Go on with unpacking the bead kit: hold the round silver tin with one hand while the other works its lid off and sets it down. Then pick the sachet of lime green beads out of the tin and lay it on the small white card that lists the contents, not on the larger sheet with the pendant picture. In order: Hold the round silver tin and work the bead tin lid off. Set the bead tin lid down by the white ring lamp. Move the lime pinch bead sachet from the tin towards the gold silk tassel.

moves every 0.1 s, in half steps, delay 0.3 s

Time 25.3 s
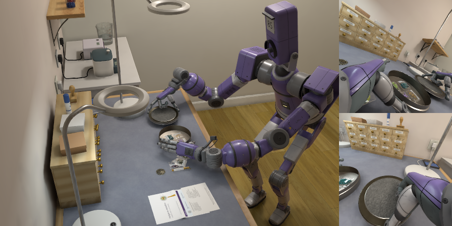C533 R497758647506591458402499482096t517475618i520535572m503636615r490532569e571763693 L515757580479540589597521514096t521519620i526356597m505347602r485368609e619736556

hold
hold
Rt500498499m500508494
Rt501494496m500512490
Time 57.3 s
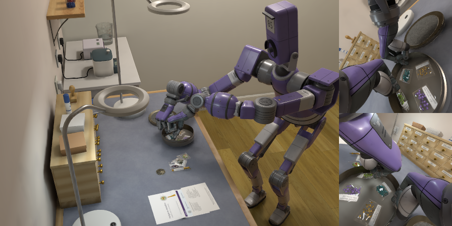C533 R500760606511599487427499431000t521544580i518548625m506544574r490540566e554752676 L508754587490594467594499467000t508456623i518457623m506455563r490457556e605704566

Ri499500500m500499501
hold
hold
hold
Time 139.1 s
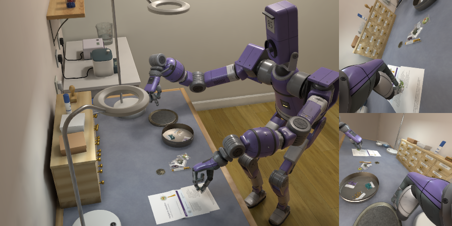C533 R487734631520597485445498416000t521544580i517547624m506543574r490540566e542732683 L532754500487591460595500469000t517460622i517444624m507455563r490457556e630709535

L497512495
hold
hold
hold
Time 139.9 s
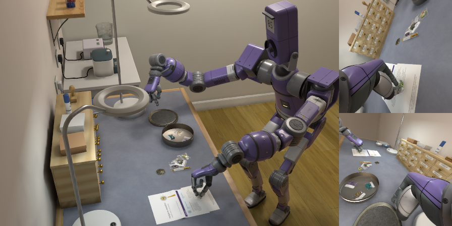C533 R487734631520597485445499416000t521544580i517547624m506543574r490540566e542732683 L532759498487591460595500468000t517460622i517444624m507455563r490457556e627711537

hold
Lt499498500i500502499m500500501r500500501
Lt499508501i499493501m500502503r500502504
Lt499519502i499483502m500502508r500502508
Lt499522502i499481502m500501509r500500507
Lr500501506
Lm499499504
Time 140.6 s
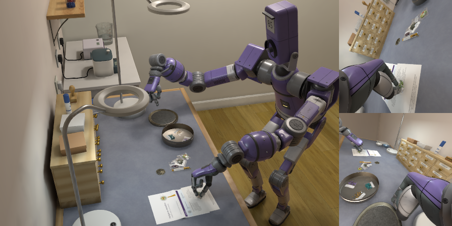C533 R487734631520597485445499416000t521544580i517547624m506543574r490540566e542732683 L532759498487591460595500468000t516462623i516443624m507456564r490458557e627711537

hold
Lm500500501
hold
hold
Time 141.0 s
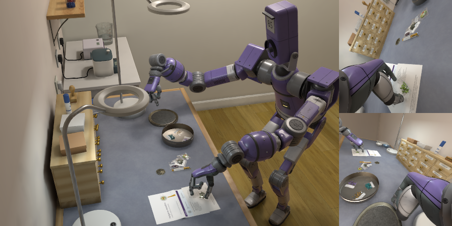C533 R487734631520597485445499416000t521544580i517547624m506543574r490540566e542732683 L532759498487591460595500468027t515483625i515424626m506457573r490459566e627711537

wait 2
L500498500
hold
L500498500
L500498500
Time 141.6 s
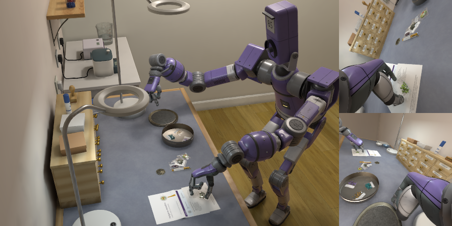C533 R487734631520597485445499416000t521544580i517547624m506543574r490540566e542732683 L532759498487591460595500468028t515484625i515424626m506457574r490460566e627711537

L500490500
L500478500
L502462500
L506446501
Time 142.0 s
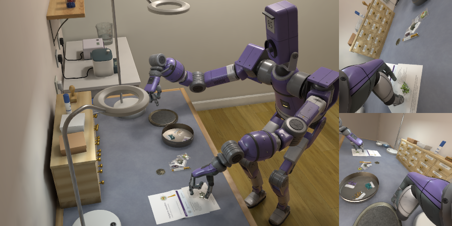C533 R487734631520597485445499416000t521544580i517547624m506543574r490540566e542732683 L532758498487591460595500468028t515484625i515424626m506457574r490460566e627711537

L519436506e531464472
L539428511e557464457
L554436514
L558446515
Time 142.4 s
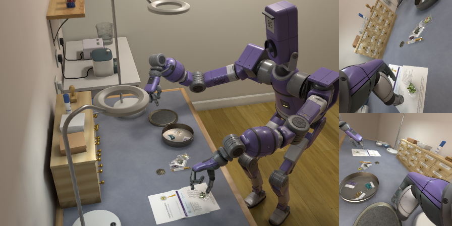C533 R487734631520597485445499416000t521544580i517547624m506543574r490540566e542732683 L532749499487590459595500468028t515484625i515424626m506457574r490460566e628708536

L552460514
L544466512
L531478509
hold
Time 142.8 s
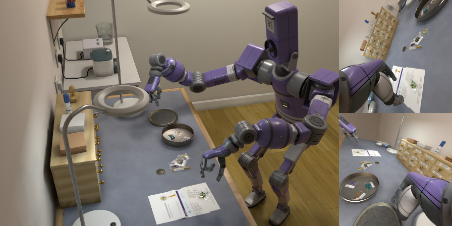C533 R487734631520597485445498416000t521544580i517547624m506543574r490540566e542732683 L543736501487590459595500468028t515484625i515424626m506457574r490460566e641702527

L502498500
hold
hold
hold
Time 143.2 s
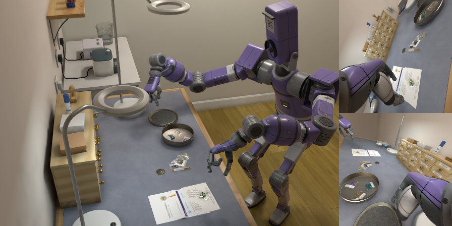C533 R487734631520597485445498416000t521544580i517547624m506543574r490540566e542732683 L549733503487590459595500468028t515484625i515424626m506457574r490460566e649700524

Ri500502501
Rt500500507i499510503m500500504
Rt498492529i500523505m499505522
Rt496469543i501540503m499527543
Rt495451533i505545498m500552543
Rt496453513i505530497m501554525
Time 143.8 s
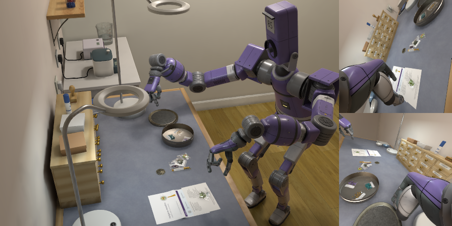C533 R487734631520597485445499416000t521544582i517550625m506543575r490540566e542732683 L548732503487591460595500468028t515484625i515424626m506457574r490460566e648700524

Rt499474500i504517496
Rt500489498i503508498m501516500
Rt500496499
hold
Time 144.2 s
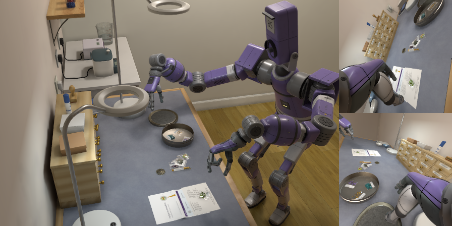C533 R487734631520597485445499416080t516499625i521598627m506591626r490540566e542732683 L548732503487591460595500468028t515484625i515424626m506457574r490460566e648700524

R502500500t500506501i500497501m500498500
R513504495502500502500t500511501i500492500m500492499
R525510487t500512501i500489501m500488500
R535514483503502503500t500512500i500490499m500489500
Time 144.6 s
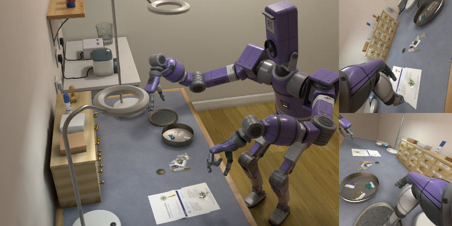C533 R487734631520597485445498416096t515488623i524604625m506606626r490540566e542732683 L548732503487591460595500468028t515484625i515424626m506457574r490460566e648700524

R539516482503502503500t500512500i500490500m500488500
R541516481505502505500t499512500i500490500m500488500
R546516478505502505500t500513500i500488500m500488500
R550518476505502505500t500511500i500489500m500488500e519522517
